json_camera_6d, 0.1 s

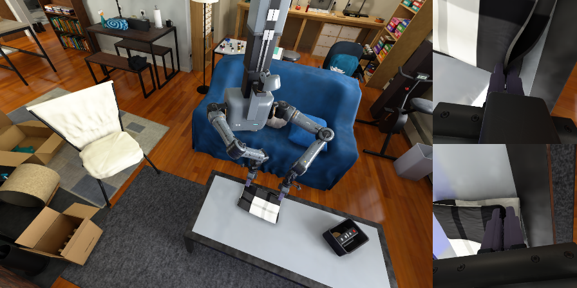R 245 317 1457, -22 88 42, 36 -32 88, 7. L 477 407 1391, -22 88 41, 36 -32 88, 7. Base. Camera 1310, 5 -67 -74
{"right": {"position": [0.245, 0.317, 1.457], "rotation": [-0.905, -0.345, 0.248, 0.362, -0.321, 0.875], "gripper": 0.007}, "left": {"position": [0.477, 0.407, 1.391], "rotation": [-0.905, -0.345, 0.249, 0.362, -0.316, 0.877], "gripper": 0.007}, "base": [0.000, 0.000, 0.000]}

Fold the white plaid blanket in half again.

{"right": {"position": [0.243, 0.317, 1.458], "rotation": [-0.905, -0.345, 0.248, 0.362, -0.320, 0.875], "gripper": 0.040}, "left": {"position": [0.475, 0.407, 1.392], "rotation": [-0.905, -0.341, 0.253, 0.365, -0.322, 0.873], "gripper": 0.040}, "base": [0.000, 0.000, 0.000]}
